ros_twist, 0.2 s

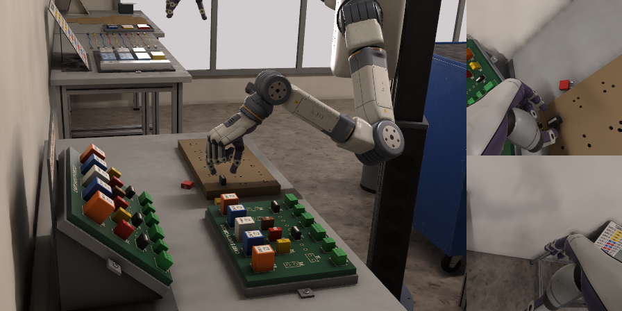R 614 -64 327, 0 0 -100, 100 0 0, 96, tips 15 -12 123, 21 106 124, 4 106 125, -13 107 122, -28 104 102. L 364 578 59, 0 0 -100, -91 -42 0, 18, tips 15 -23 125, 15 -70 126, 6 -43 74, -10 -40 66, -21 -40 59. Base. Camera 149 1815 554, 14 -93 -35, -99 -17 4

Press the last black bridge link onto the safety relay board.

right_twist: {linear: {x: 0.000, y: 0.000, z: 0.000}, angular: {x: 0.00, y: 0.00, z: 0.00}}
right_gripper: {position: 0.096}
right_thumb: {thumb_x: 0.000, thumb_y: 0.000, thumb_z: 0.000}
right_index: {index_x: 0.000, index_y: 0.000, index_z: 0.000}
right_middle: {middle_x: 0.000, middle_y: 0.000, middle_z: 0.000}
right_ring: {ring_x: 0.000, ring_y: 0.000, ring_z: 0.000}
right_little: {little_x: 0.000, little_y: 0.000, little_z: 0.000}
left_twist: {linear: {x: 0.000, y: 0.000, z: 0.000}, angular: {x: 0.00, y: 0.00, z: 0.00}}
left_gripper: {position: 0.018}
left_thumb: {thumb_x: 0.000, thumb_y: 0.000, thumb_z: 0.000}
left_index: {index_x: 0.000, index_y: 0.000, index_z: 0.000}
left_middle: {middle_x: 0.000, middle_y: 0.000, middle_z: 0.000}
left_ring: {ring_x: 0.000, ring_y: 0.000, ring_z: 0.000}
left_little: {little_x: 0.000, little_y: 0.000, little_z: 0.000}
cmd_vel: {linear: {x: 0.000, y: 0.000}, angular: {z: 0.00}}
